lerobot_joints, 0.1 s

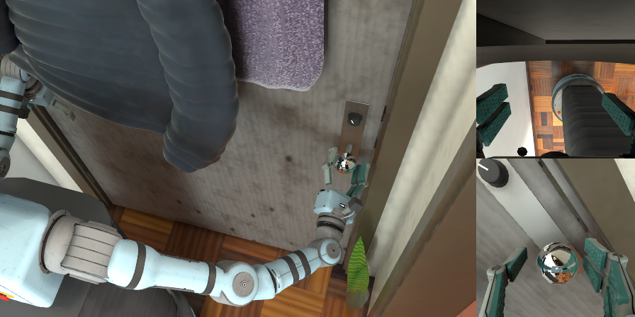R joints 8 51 38 -9 47 -86, 469 -598 1007, 100 0 0, 0 -80 -60, 79. L joints 33 0 80 0 -113 0, 454 212 905, 0 0 -100, 0 -100 0, 120. Torso joints 429. Camera -174 -631 2341, 39 19 -90, 29 -95 -8
{"right_j1.pos": 8.2, "right_j2.pos": 50.7, "right_j3.pos": 38.4, "right_j4.pos": -8.9, "right_j5.pos": 46.5, "right_j6.pos": -86.2, "right_grip.pos": 66, "left_j1.pos": 33.2, "left_j2.pos": 0.0, "left_j3.pos": 79.9, "left_j4.pos": 0.0, "left_j5.pos": -113.1, "left_j6.pos": 0.0, "left_grip.pos": 100, "t1.pos": 429.2}

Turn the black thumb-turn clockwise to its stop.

{"right_j1.pos": 5.4, "right_j2.pos": 54.0, "right_j3.pos": 44.0, "right_j4.pos": -6.5, "right_j5.pos": 42.8, "right_j6.pos": -95.6, "right_grip.pos": 66, "left_j1.pos": 33.1, "left_j2.pos": 0.0, "left_j3.pos": 80.0, "left_j4.pos": 0.0, "left_j5.pos": -113.1, "left_j6.pos": 0.0, "left_grip.pos": 100, "t1.pos": 429.3}
